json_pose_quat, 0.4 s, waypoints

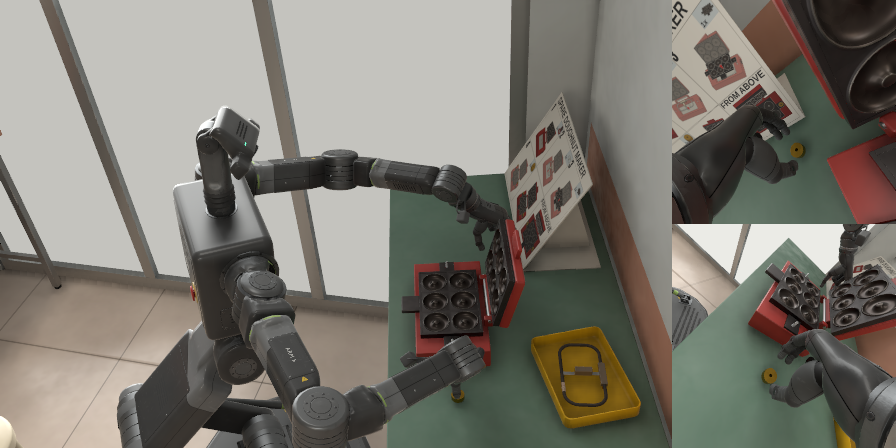R 389 -385 59, 0 0 -100, 45 89 0, 42, tips 15 19 124, 24 75 126, 6 75 126, -10 40 66, -22 39 59. L 658 -29 61, -1 0 -100, -95 31 1, 42, tips 14 -18 124, 24 -75 125, 6 -75 125, -10 -41 66, -21 -39 59. Base. Camera -36 -1360 1372, 17 76 -62, 94 -31 -12
{"right": {"position": [0.389, -0.385, 0.059], "rotation": [0.000, -0.232, -0.973, -0.001], "gripper": 0.042, "thumb": [0.015, 0.019, 0.124], "index": [0.024, 0.075, 0.126], "middle": [0.006, 0.075, 0.126], "ring": [-0.010, 0.040, 0.066], "little": [-0.022, 0.039, 0.059]}, "left": {"position": [0.658, -0.029, 0.061], "rotation": [0.005, 0.588, -0.809, -0.001], "gripper": 0.042, "thumb": [0.014, -0.018, 0.124], "index": [0.024, -0.075, 0.125], "middle": [0.006, -0.075, 0.125], "ring": [-0.010, -0.041, 0.066], "little": [-0.021, -0.039, 0.059]}, "base": [0.000, 0.000, 0.000]}

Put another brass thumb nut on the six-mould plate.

{"right": {"position": [0.388, -0.385, 0.060], "thumb": [0.015, 0.018, 0.124], "middle": [0.006, 0.075, 0.125], "ring": [-0.010, 0.040, 0.065], "little": [-0.021, 0.039, 0.058]}, "left": {"position": [0.661, -0.031, 0.060], "rotation": [0.003, 0.597, -0.803, -0.002], "thumb": [0.015, -0.018, 0.124], "little": [-0.021, -0.039, 0.060]}}
